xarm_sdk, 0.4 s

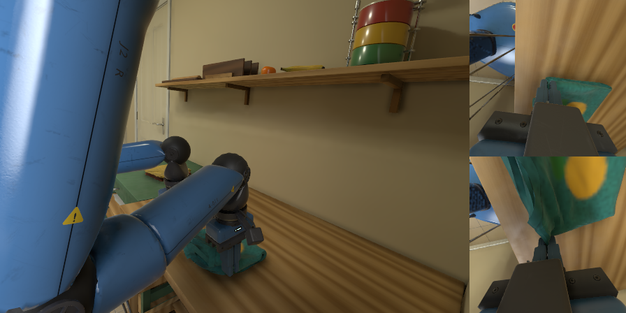R 300 -134 57, 10 0 -99, 99 0 10, 7. L 281 61 63, 10 -1 -99, 99 1 10, 5. Base. Camera 6 -446 397, 65 73 -21, 75 -65 8
right.set_servo_cartesian([299.6, -134.3, 57.5, 174.0, 0.0, 90.2])
right.set_gripper_position(63)
left.set_servo_cartesian([280.6, 60.7, 62.8, 174.1, 0.3, 90.5])
left.set_gripper_position(48)
base.move(0.0, 0.0, 0.0)

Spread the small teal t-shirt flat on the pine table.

right.set_servo_cartesian([316.0, -133.2, 85.9, 169.2, -0.2, 90.2])
right.set_gripper_position(41)
left.set_servo_cartesian([300.1, 61.8, 92.3, 169.2, 0.4, 90.4])
left.set_gripper_position(59)
base.move(-0.1, 0.0, 0.0)
